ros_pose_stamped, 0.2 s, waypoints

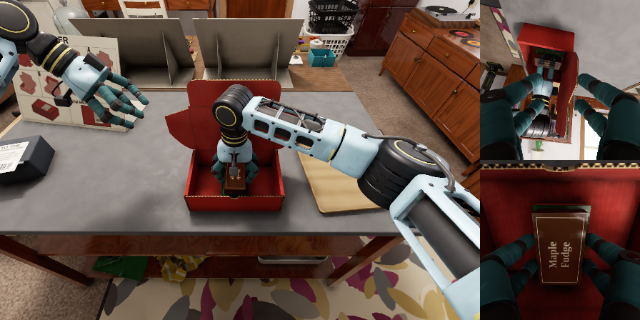R 498 14 834, 0 0 -100, 0 100 0, 55, tips 18 -35 131, 19 36 131, -19 35 131, -19 -36 131. L 536 236 1015, 0 -65 -76, 98 13 -11, 40, tips 19 28 131, 19 -28 131, -19 -28 131, -19 28 131. Base. Head 0 49. Camera 133 2 1310, 66 0 -75, 0 -100 0
right_pose: {position: {x: 0.4977, y: 0.0139, z: 0.8335}, orientation: {x: -0.001, y: 1.000, z: 0.000, w: 0.001}}
right_gripper: {position: 0.0548}
right_thumb: {thumb_x: 0.0184, thumb_y: -0.0352, thumb_z: 0.1312}
right_index: {index_x: 0.0186, index_y: 0.0358, index_z: 0.1313}
right_middle: {middle_x: -0.0186, middle_y: 0.0353, middle_z: 0.1313}
right_ring: {ring_x: -0.0186, ring_y: -0.0359, ring_z: 0.1311}
left_pose: {position: {x: 0.5355, y: 0.2362, z: 1.0147}, orientation: {x: 0.603, y: 0.720, z: -0.262, w: 0.222}}
left_gripper: {position: 0.0400}
left_thumb: {thumb_x: 0.0187, thumb_y: 0.0282, thumb_z: 0.1309}
left_index: {index_x: 0.0186, index_y: -0.0280, index_z: 0.1311}
left_middle: {middle_x: -0.0186, middle_y: -0.0281, middle_z: 0.1314}
left_ring: {ring_x: -0.0186, ring_y: 0.0278, ring_z: 0.1310}
base: {forward: 0.0000, left: 0.0000, turn_left: 0.000}
head: {pan: 0.001, tilt: 0.848}

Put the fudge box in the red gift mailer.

right_pose: {position: {x: 0.4968, y: 0.0129, z: 0.8551}, orientation: {x: -0.001, y: 1.000, z: 0.000, w: 0.001}}
right_gripper: {position: 0.0648}
right_thumb: {thumb_x: 0.0184, thumb_y: -0.0412, thumb_z: 0.1312}
right_index: {index_x: 0.0186, index_y: 0.0400, index_z: 0.1313}
right_middle: {middle_x: -0.0186, middle_y: 0.0413, middle_z: 0.1312}
right_ring: {ring_x: -0.0186, ring_y: -0.0419, ring_z: 0.1311}
left_pose: {position: {x: 0.5354, y: 0.2363, z: 1.0148}, orientation: {x: 0.603, y: 0.720, z: -0.262, w: 0.222}}
left_thumb: {thumb_x: 0.0187, thumb_y: 0.0275, thumb_z: 0.1311}
left_index: {index_x: 0.0186, index_y: -0.0283, index_z: 0.1311}
left_middle: {middle_x: -0.0186, middle_y: -0.0283, middle_z: 0.1314}
left_ring: {ring_x: -0.0186, ring_y: 0.0279, ring_z: 0.1311}
base: {forward: 0.0000, left: -0.0001, turn_left: 0.000}
